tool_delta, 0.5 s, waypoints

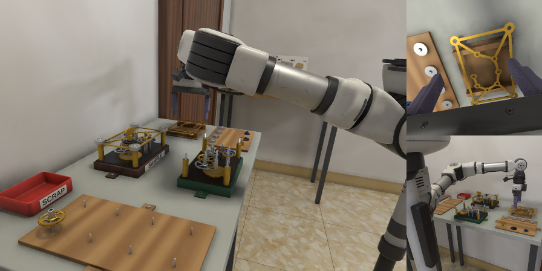R -32 215 835, -1 100 0, -96 -1 29, 99. Base. Camera 294, 2 33 94, 100 -6 0

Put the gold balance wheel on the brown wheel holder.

R652387469501500500434 B500500500
